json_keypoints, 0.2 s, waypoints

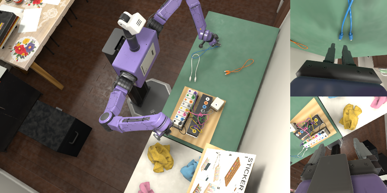R 441 -419 1209, 0 0 -100, -36 -93 0, 94. L 483 443 882, 45 38 -80, -64 77 1, 25. Base. Camera 660 -636 2490, -30 26 -92, 89 42 -17
{"right": {"points": [441.2, -418.9, 1328.8, 461.6, -365.5, 1208.9, 420.6, -471.9, 1208.8]}, "left": {"points": [428.9, 396.6, 978.1, 468.8, 460.1, 881.8, 497.5, 425.4, 881.3]}, "base": [0.0, 0.0, 0.000]}

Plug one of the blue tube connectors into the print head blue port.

{"right": {"points": [441.2, -419.2, 1328.6, 461.7, -365.9, 1208.7, 420.7, -472.3, 1208.5]}, "left": {"points": [425.6, 398.0, 965.9, 469.0, 461.7, 871.2, 497.3, 426.7, 871.3]}}
